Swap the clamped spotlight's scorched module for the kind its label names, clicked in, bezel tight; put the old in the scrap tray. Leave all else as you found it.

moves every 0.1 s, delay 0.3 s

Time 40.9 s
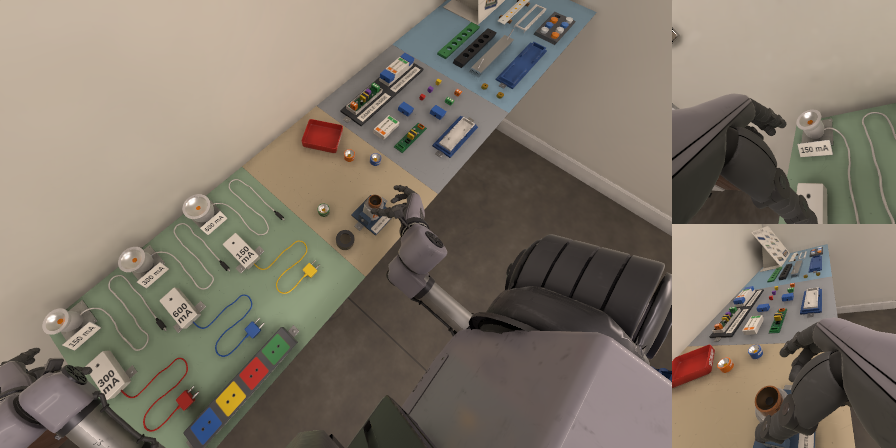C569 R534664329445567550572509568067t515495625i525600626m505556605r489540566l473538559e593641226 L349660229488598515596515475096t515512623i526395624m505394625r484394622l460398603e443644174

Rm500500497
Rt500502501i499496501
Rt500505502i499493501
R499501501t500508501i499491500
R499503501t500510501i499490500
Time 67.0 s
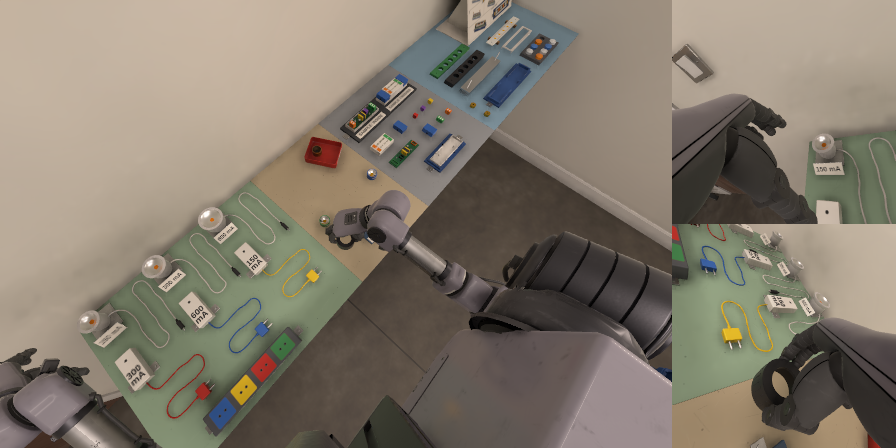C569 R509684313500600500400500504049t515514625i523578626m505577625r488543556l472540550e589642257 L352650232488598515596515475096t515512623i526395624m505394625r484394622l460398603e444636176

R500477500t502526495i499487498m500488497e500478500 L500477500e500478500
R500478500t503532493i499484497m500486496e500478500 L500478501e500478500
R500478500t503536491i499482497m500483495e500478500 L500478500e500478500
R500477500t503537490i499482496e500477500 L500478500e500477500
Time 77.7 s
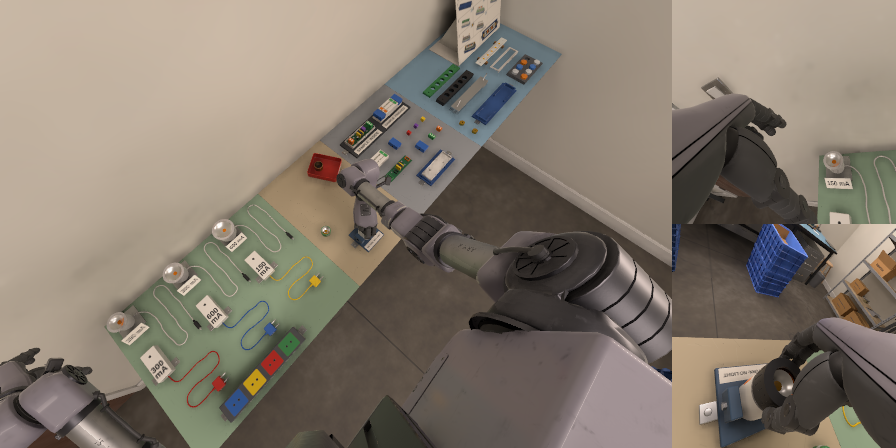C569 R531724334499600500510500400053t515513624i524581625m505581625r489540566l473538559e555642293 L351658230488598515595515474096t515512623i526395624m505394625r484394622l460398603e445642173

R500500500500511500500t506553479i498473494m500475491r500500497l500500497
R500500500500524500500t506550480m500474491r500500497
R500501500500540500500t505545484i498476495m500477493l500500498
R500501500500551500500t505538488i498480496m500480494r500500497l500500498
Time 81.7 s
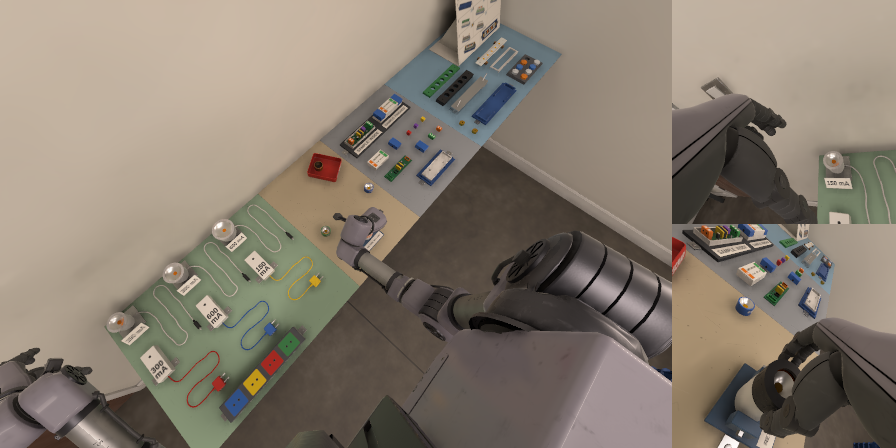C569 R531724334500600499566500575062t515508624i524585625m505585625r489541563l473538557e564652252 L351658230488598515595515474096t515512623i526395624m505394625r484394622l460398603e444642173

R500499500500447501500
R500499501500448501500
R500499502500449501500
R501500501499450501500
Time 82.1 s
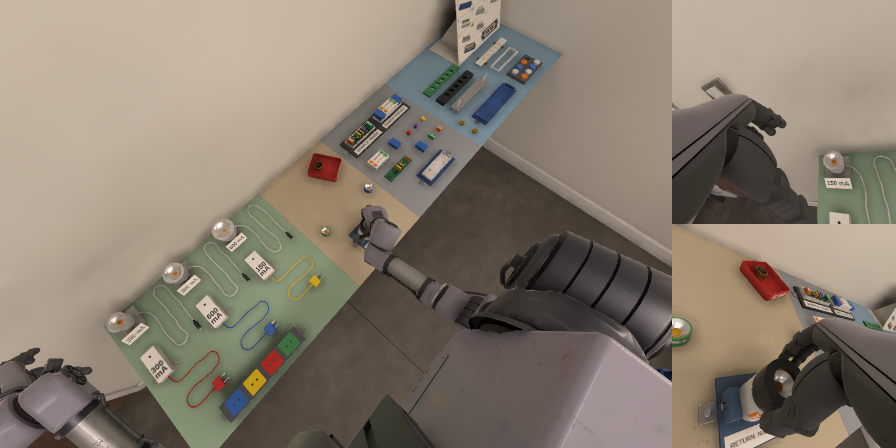C569 R531725333501600500480501598062t515508624i524585625m505585625r489540566l473538559e582649249 L351658230488598515595515474096t515512623i526395624m505394625r484394622l460398603e444642173

R500500500499450501500
R499499500499449501500
R499498500499446501500
R499498501499443501500
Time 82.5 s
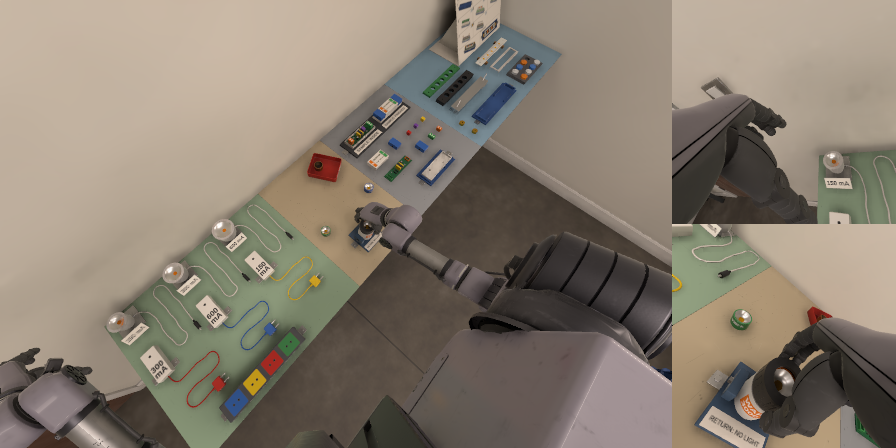C569 R531725334501600500426501567062t515508624i524585625m505585625r489540566l473538559e595645260 L351658230488598515595515474096t515512623i526395624m505394625r484394622l460398603e444642173

R499498501499440501500
R499498501498439500500
R498498500498440500500
R498499500498441500500
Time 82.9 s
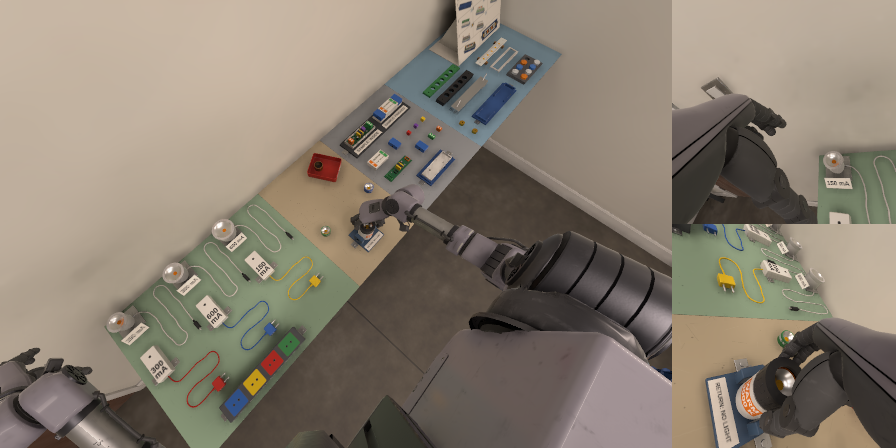C569 R531725333501600501401501490062t515508624i524585625m505585625r489540566l473538559e595641278 L351658230488598515595515474096t515512623i526395624m505394625r484394622l460398603e445642173

R499499500498441499500
R499499500499443499500t500502500i500498500m500498500
R498498499499452499500t500505500i500495500m500495500
R499499499499464499500t500505500m500495500
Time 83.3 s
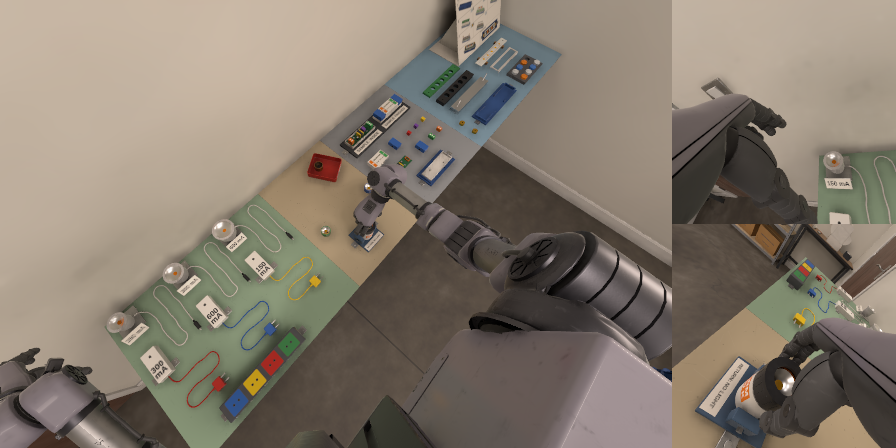C569 R531725334500600501442501418062t515508624i524585625m505585625r489540566l473538559e575642291 L351658230488598515595516474096t515512623i526395624m505394625r484394622l460398603e445642173

R500499500499480499500t500505500i500495500m500495500
R500499500500492499500t500504500i500499500m500495500
Rt500499500m500499500
Rt501520497i499490499m500491498r500500499l500500499
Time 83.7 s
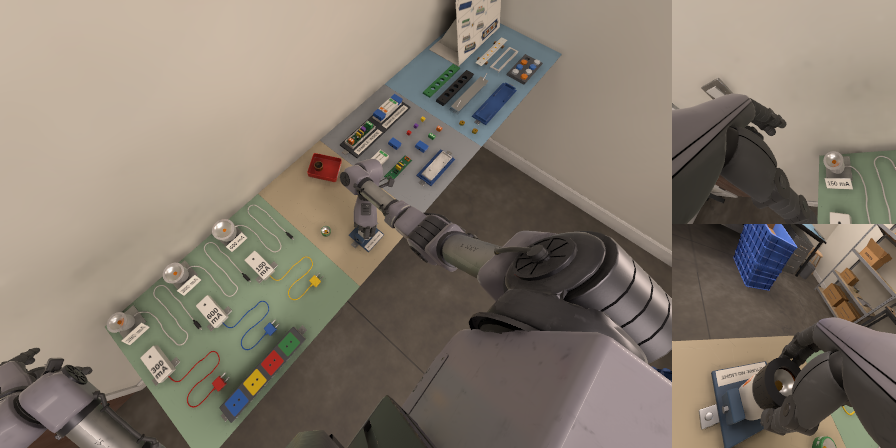C569 R531724333499600500506500400054t515512624i524581625m505581625r489540566l473538559e556642293 L351658230488598515595515474096t515512623i526395624m505394625r484394622l460398603e445642173

Rt503541488i498479496m500481494r500500497l500500497
Rt506554478i498472493m500473490
R501500501t506549481i498474494m500475491r500500497l500500498
Rt506546483r500500497l500500498
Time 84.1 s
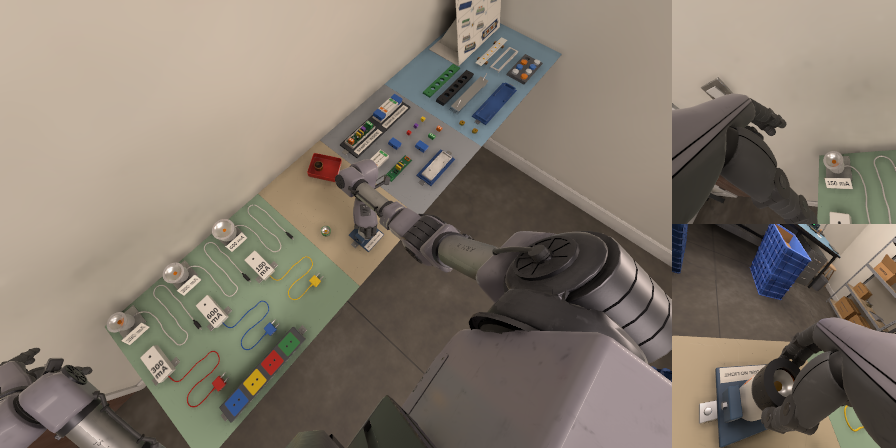C569 R531724333500600500513500401051t515514624i524580625m505579625r489540565l473538559e554642293 L351658230488598515595515474096t515512623i526395624m505394625r484394622l460398603e445642173

Rt505539488i498478496m500479494l500500498
Rt504531491i499482497m500483495r500500497l500500498
Rt503523495i499487498m500487497l500501498
Rt502515498i499491499m500491498r500501497l500501498
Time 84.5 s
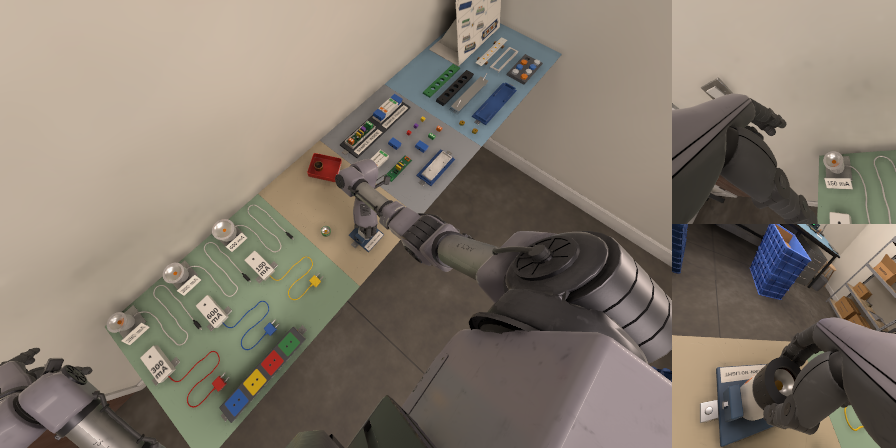C569 R531724334500600500513500401048t514516624i523580625m505579625r489541561l473538556e554642293 L351658230488598515595515474096t515512623i526395624m505394625r484394622l460398603e445642173

R501499501500507500500t502510499i499494500m500494499r500501497l500501498
R501499501500518500500t502508499m500495499l500501498
R501500501500532500500t502510499m500494499r500501499
R502500501500547500500t503517498i499490499m500490498r500501501
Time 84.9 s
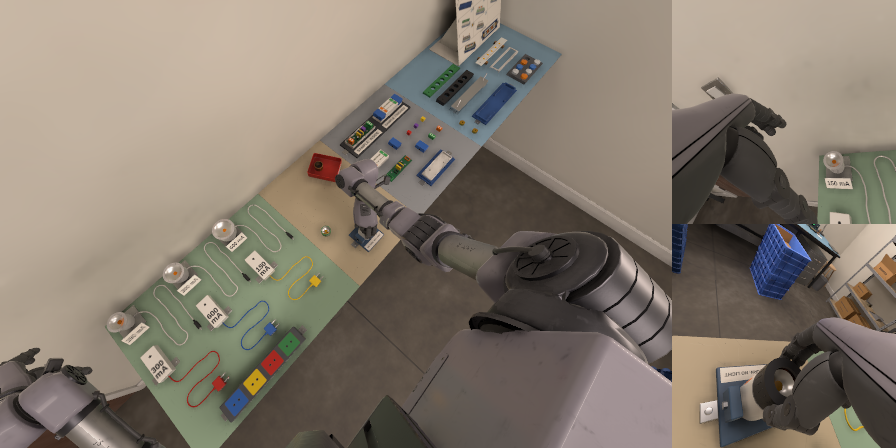C569 R531724333500600500512500401050t514515624i523580625m505579625r488541558l473539553e554642293 L351658230488598515595515474096t515512623i526395624m505394625r484394622l460398603e445642173

R502500501500556500500t503528494i499484497m500485496l500500501
R502500501500559500500t504538489i498479496m500480494
R501500501500561501500t504537489l500501500
R501500500501560501500t504535490i498480496m500481494r500500499
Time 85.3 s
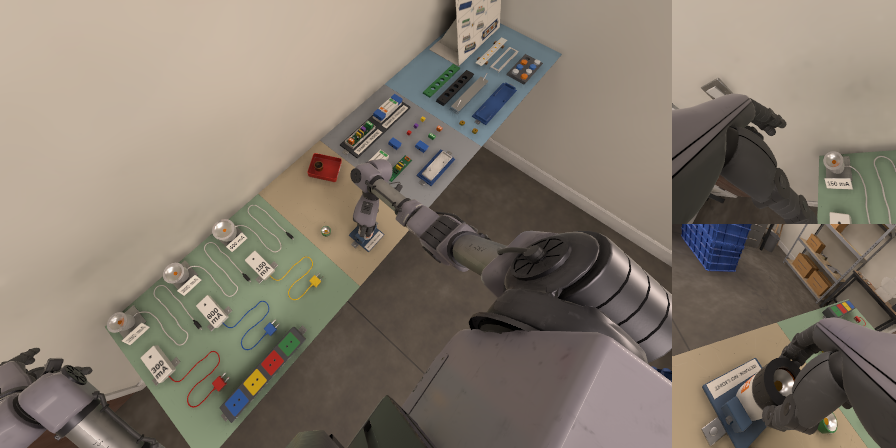C569 R531724334501600500462500407050t515515624i524580626m505579625r488542557l472540551e565642293 L351658230488598515595515474096t515512623i526395624m505394625r484394622l460398603e445642173

R501500500501560501500t504532492i498482497m500483495l500500499
R501500500501560501500t503527494i499485498m500485497
R501500501501559501500t503522496i499488499m500488498r500501499l500500499
R501500500501554501500t502517497i499490499m500491498
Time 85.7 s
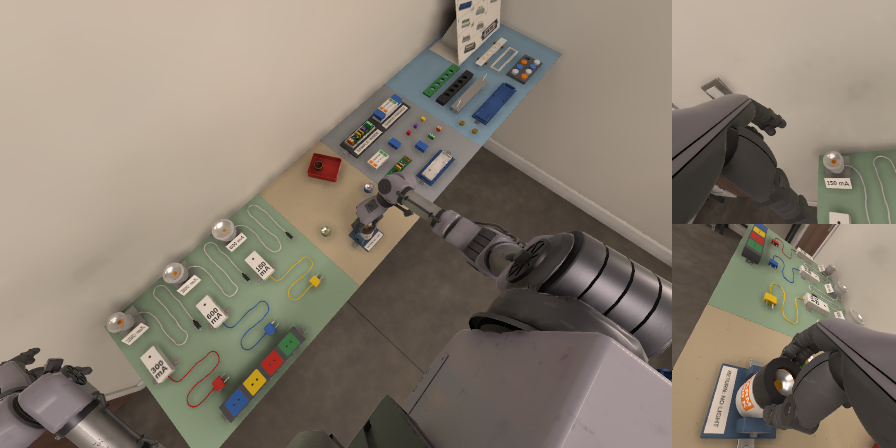C569 R531724334501600500410501456049t515516624i523580625m505579625r488542557l472541552e588641285 L351658230488598515595515474096t515512623i526395624m505394625r484394622l460398603e444642173

R500500500501552500500t501512498i499492499m500493498
R500500500501551500500
R500500500501550500500t500518497i499489499m500490498
R500500500501551500500t501528494i499485498m500486497r500499501l500500501
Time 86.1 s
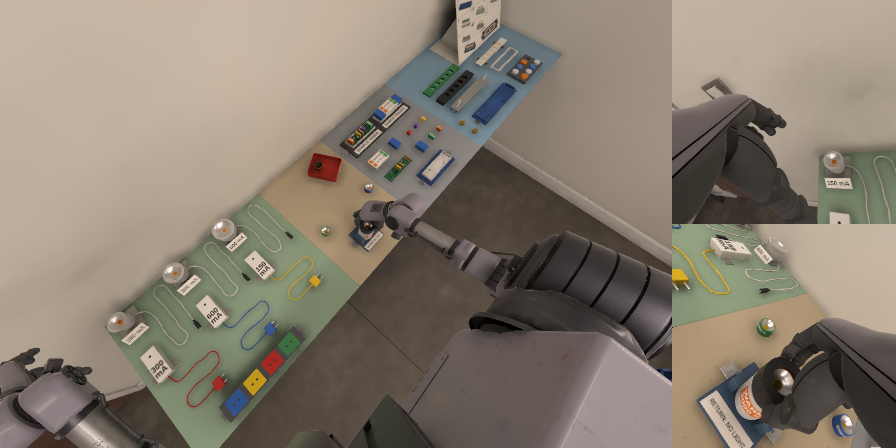C569 R531724334500600499410501543050t516515624i524581626m505579626r488543556l472540551e598642268 L351658230488598515595515474096t515512623i526395624m505394625r484394622l460398603e444642173

R500500500501551500500t502536490i498480496m500482495
R499500500501554499500m500483495
R500500501501556499500t503534491i499482497m500484495
R500500501501559499500t503532492i499484497m500485496r500501499l500500499
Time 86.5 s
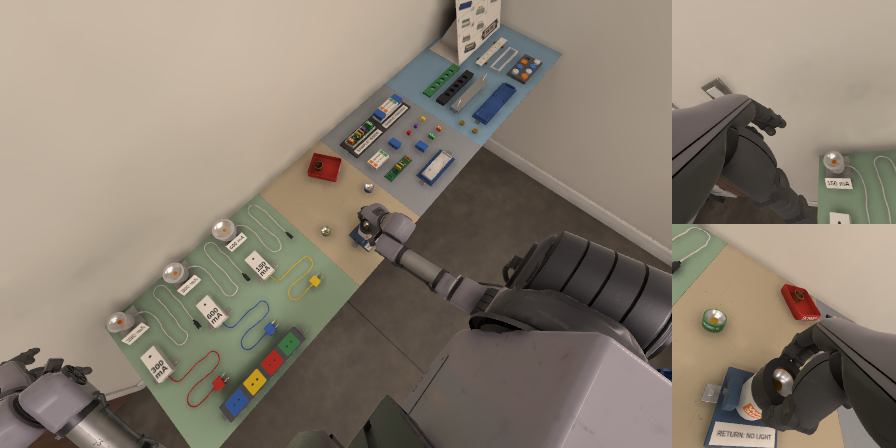C569 R531725334500600498452501588049t516515624i523580625m505578625r488543556l472540551e589647252 L351658230488598515595515474096t515512623i526395624m505394625r484394622l460398603e445642173

R500500501501558499500t503528494i499486498m500488497
R500500501500560499500t503523496i499489499m500490498
R500500501500560499500t503519497i499491499m500492498
R500500502500560499500t503516498i499492499m500493499
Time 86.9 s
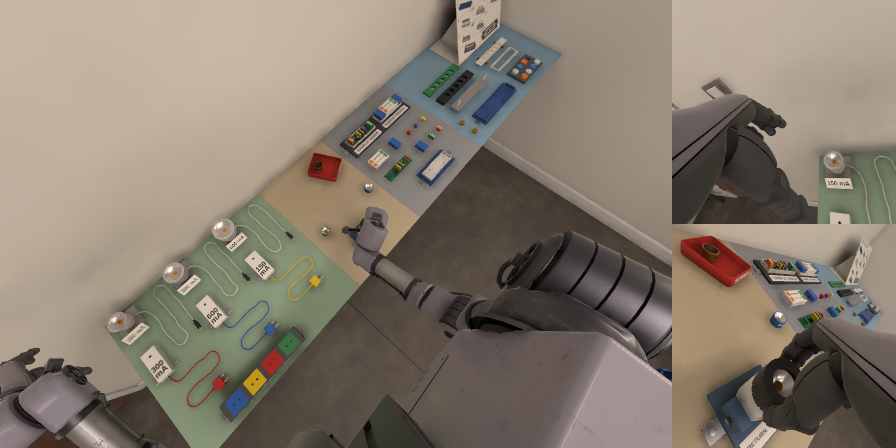C569 R531725333499600500538501593049t514514624i523579625m505578625r488543556l472540551e573651249 L351658230488598515595515474096t515512623i526395624m505394625r484394622l460398603e445642173

R500500502500558500500t502515498i500493499
R500499502500553500500t501508500i500497500m500497500
R500499501499542499500t500501500i500500501m500499500
R500500501499527499500t501500500i500501500m500500499
